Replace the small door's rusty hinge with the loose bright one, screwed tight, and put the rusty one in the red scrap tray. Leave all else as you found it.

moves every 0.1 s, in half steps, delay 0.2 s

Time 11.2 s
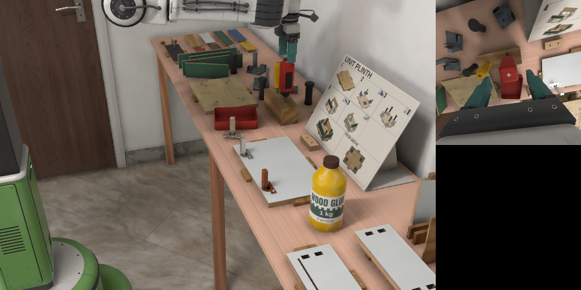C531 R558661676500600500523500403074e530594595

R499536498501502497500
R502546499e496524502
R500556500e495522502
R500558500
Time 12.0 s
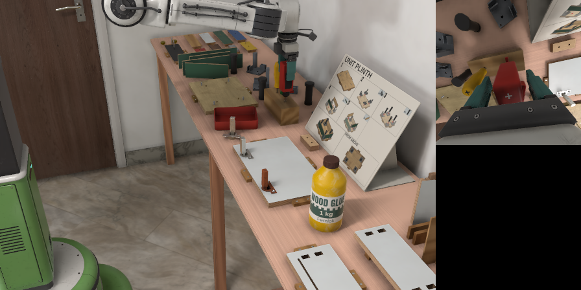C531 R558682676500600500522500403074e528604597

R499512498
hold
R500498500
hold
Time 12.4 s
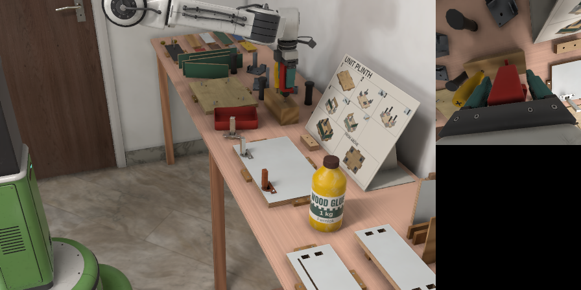C531 R558684675501600500522500403074e527606597

hold
hold
hold
R500498500
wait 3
R500498500500500500460
R500498500500500500460
R500500500500500500460
hold
R498500501500500500460
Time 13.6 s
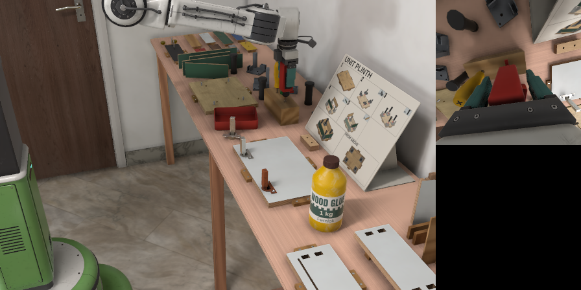C531 R558684676501600500522500403067e527606597

R498498501500500500460
R499498498500500500460
R499498498500500500490
R500498500500500500490
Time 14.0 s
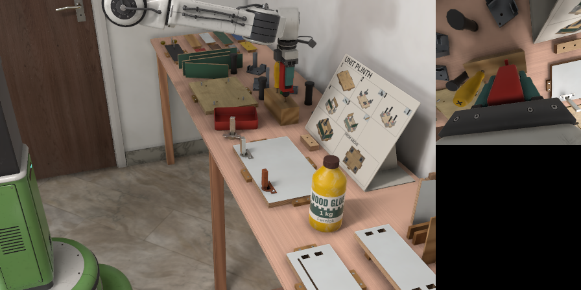C531 R558684676501600500522500403046e527606597

R500498500500500500490
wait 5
R500484500
R500468500
R500446500e508468494
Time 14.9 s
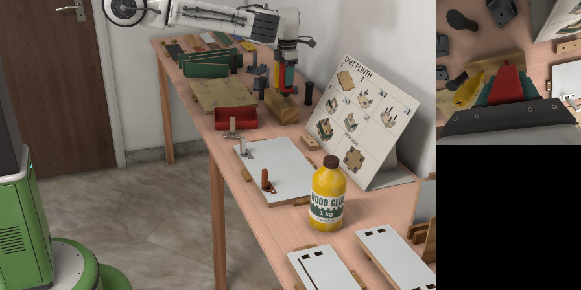C531 R558684676501600500522500403046e527606597

R499434498e510462493
R500426500e509458491
R498428496e508462490
R494436483e508466474
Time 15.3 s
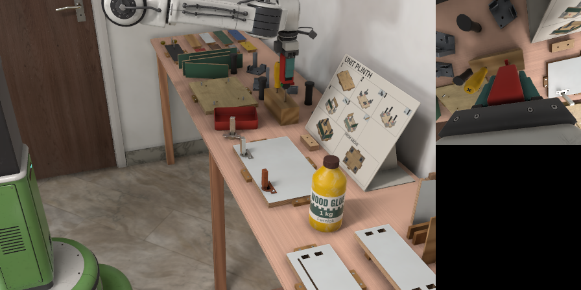C531 R558672675501600500522500403046e529598595

R491448465e508472459
R482462436e506478425
R473472411e502486403
R469486398e495494392
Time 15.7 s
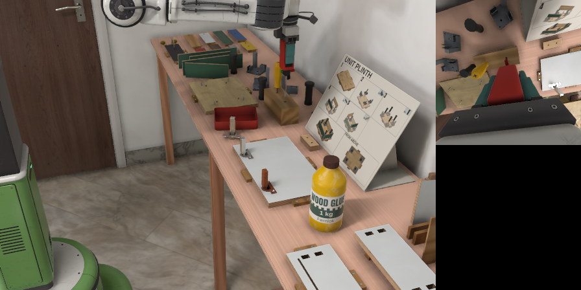C531 R555659668501600500522500403046e531592585

R470492395e487494389
R469496393e482498396
R469498393498498501500e474498393
R468500396e467500399
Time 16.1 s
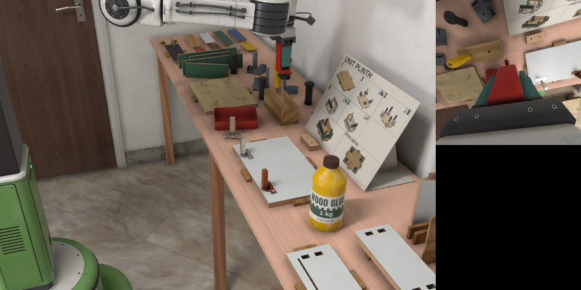C531 R549657645501600501522500403046e528591562

R468500396e462498401
R469500393e454494398
R469500393501498502500e447496403
R468496396e439494405
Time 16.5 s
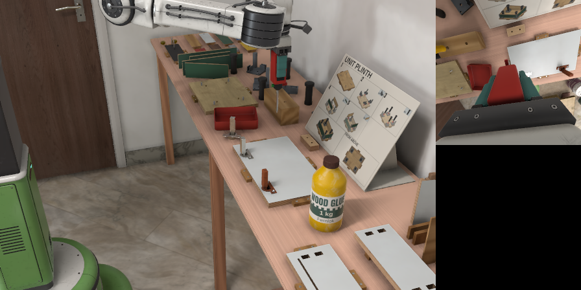C531 R542657623501600500523500403046e520591539

R468498396e432494408
R470500395e428488414
R468500396
R468498396500498500500
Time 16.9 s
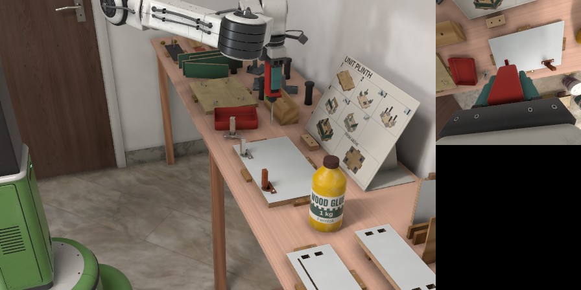C531 R536657603501600501524501403046e505589519

R468496396
R466498397
R464498398
R464498398498498501500
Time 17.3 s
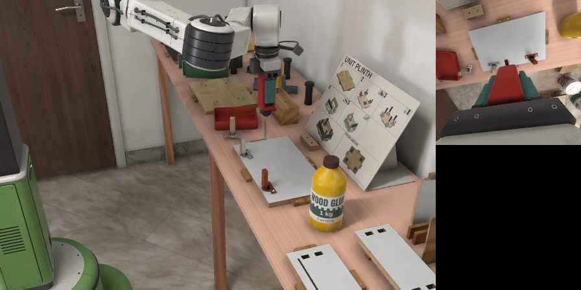C531 R529657580501600501525501403046e485587503

R462498397e395478458
R462498397e393474463
R459498400
R457498401500498500500
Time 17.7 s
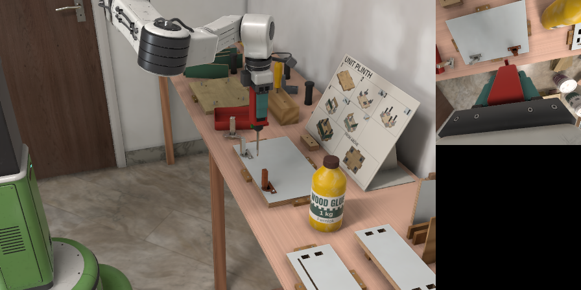C531 R520657555501600501526501403046e461583493

R454498402
R449498407
R447500417
R453508436
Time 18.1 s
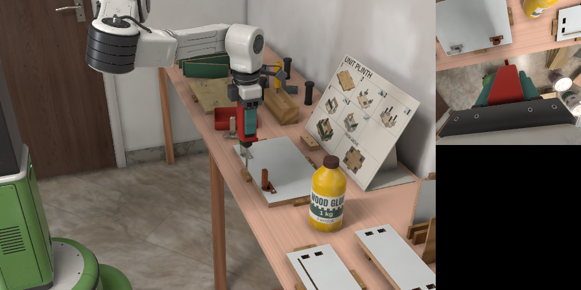C531 R512657536501600501527501404046e437580490

R461522454500500500500
R472552467
R478580477
R488594488
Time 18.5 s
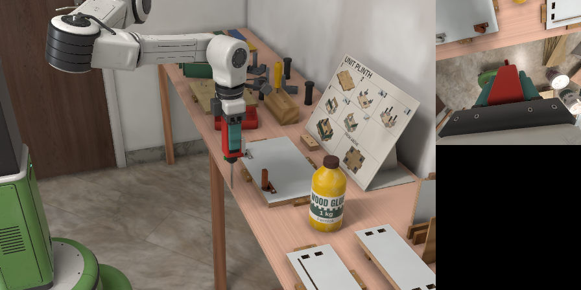C531 R502663522501600501527501404046e424582491

R496598495
R499594498
R500588500
R500586500
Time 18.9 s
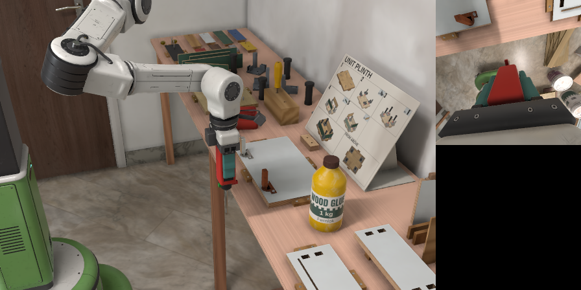C531 R500682521501600501527501404046e423597492

R500586500
R500584500
R498578501
R498560501e504542514
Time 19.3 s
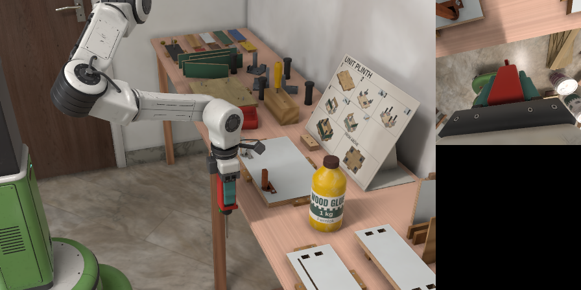C531 R500701520501600501527501404046e426609495

R500538500e500530511
R500518500
hold
hold
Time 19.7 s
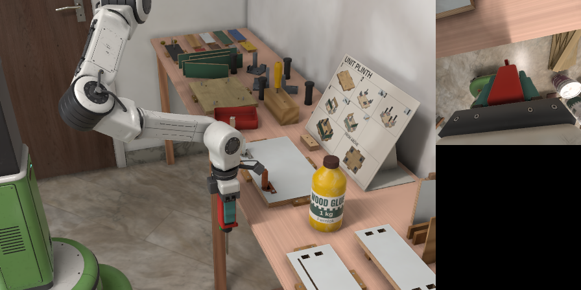C531 R500714521501600501527501404046e426616497

hold
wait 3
R510498502500498500500
R522498505
R532498507
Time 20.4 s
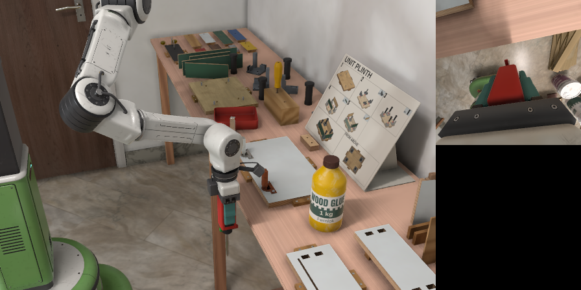C531 R500714521501600501527501404046e427616497

R535498508499498498500
R530498508
R526498508
R520498506
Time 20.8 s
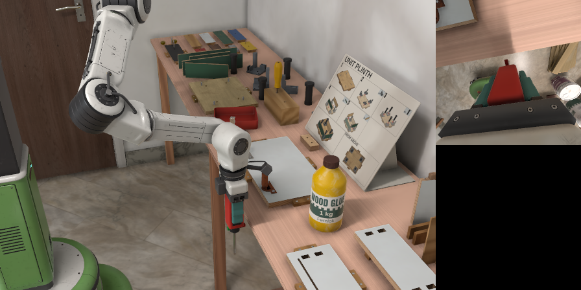C531 R507714522501600501529500404046e434617497

R515498504
R508498503
hold
hold
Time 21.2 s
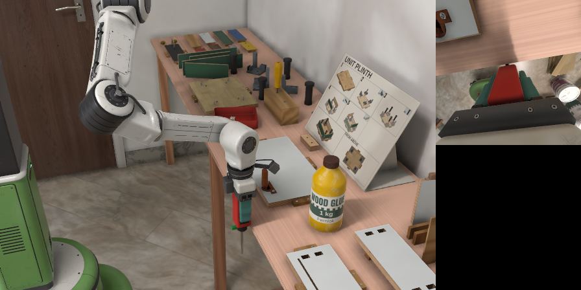C531 R511714523501600501529500404046e437618497

R490496498
R483488497
R482466495e475482494
R488444497
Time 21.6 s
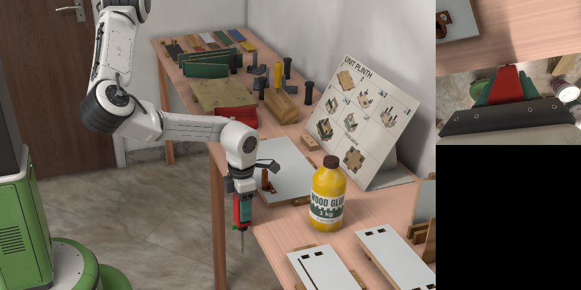C531 R509713523502600501529500404046e435617497

R494426496
R499414498
R500410500
R498412501
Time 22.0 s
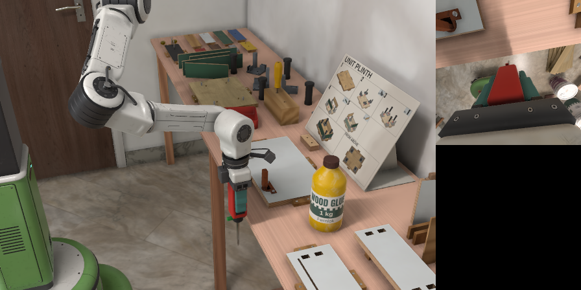C531 R507701522502600501529500404046e432608494

R500412500e493446490
R503410503e494448492
R512408512
R525408522
